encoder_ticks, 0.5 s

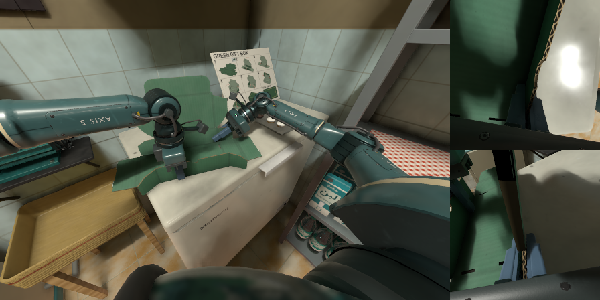R joints 63 53 -56 79 -54 72 -68, 541 -201 38, 10 86 -51, 99 -12 0, 7. L joints 104 6 -100 86 -76 83 -18, 432 -46 16, 0 0 -100, -99 10 0, 3. Torso joints 261. Base. Camera 106 -37 350, 70 -33 -63, -43 -90 0
2770,2648,1407,2948,1435,2864,1277,7,3226,2117,916,3029,1184,2992,1846,3,261,0,0,2048

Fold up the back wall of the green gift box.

2770,2647,1408,2947,1434,2863,1276,9,3226,2118,916,3030,1184,2992,1847,0,261,0,0,2048
